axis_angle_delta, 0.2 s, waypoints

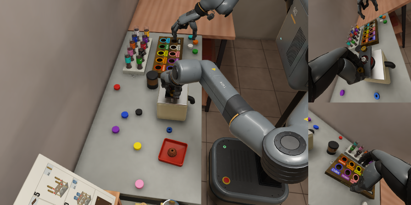R 490 -259 997, 1 0 -100, 100 -1 1, 73, tips 17 2 123, 28 91 125, 6 91 125, -13 40 67. L 508 94 976, -1 1 -100, -54 84 2, 16, tips 16 -28 123, 25 -61 125, 6 -60 124, -14 -43 56. Base. Camera 472 717 1642, 12 -64 -76, -99 -16 -2

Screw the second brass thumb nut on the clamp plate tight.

right position: 0.0 -0.1 -0.1; rotation: 0.95 0.31 -0.07 0.1; gripper: 7.3; thumb: 0.0 0.0 0.0; index: 0.0 0.1 0.0; middle: 0.0 0.1 0.0; ring: 0.0 0.0 0.0
left position: 0.0 -0.1 -0.1; rotation: 0.00 0.00 -1.00 21.5; gripper: 0.1; thumb: 0.3 -1.9 -0.6; index: -0.1 0.9 -0.3; middle: 0.0 0.7 -0.3; ring: 0.0 0.0 0.0
base: 0.0 0.0 0.0
